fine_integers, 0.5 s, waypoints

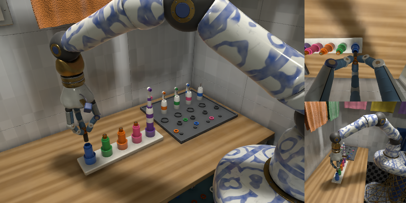R 534 336 154, -1 -1 -100, 50 86 -1, 9, tips 0 -12 146, 11 6 146, -10 6 147. Base. Camera -53 477 567, 72 -48 -50, -56 -83 -2
53434,33571,15420,-8168,-30255,181,878,0,-1247,14617,1133,624,14608,-1033,561,14652,0,0,0

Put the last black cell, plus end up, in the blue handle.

53908,33511,14905,-8089,-30380,88,0,0,-305,14133,-152,-97,13880,290,-170,13831,-5,0,0
